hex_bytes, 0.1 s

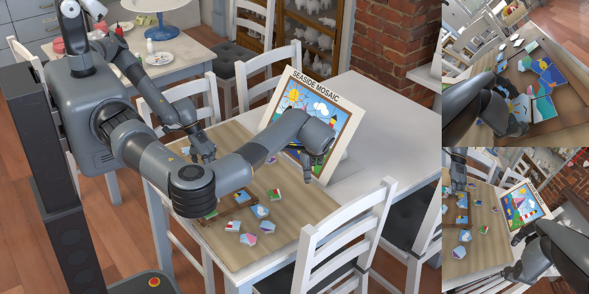R 192 887 1073, 0 100 0, 18 0 98, 27, tips 17 16 123, 26 76 125, 6 43 75, -13 40 67. L -128 1119 1402, -4 100 5, -69 -7 72, 33, tips 17 -12 124, 27 -80 125, 6 -44 66, -13 -42 59. Base. Camera 1903, -3 59 80, 100 6 0

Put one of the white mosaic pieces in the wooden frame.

800800800800800800B888008008008008008008008008008008008007FA80180E7FE8217E7CEA800800800800800800800800800800800800800800800
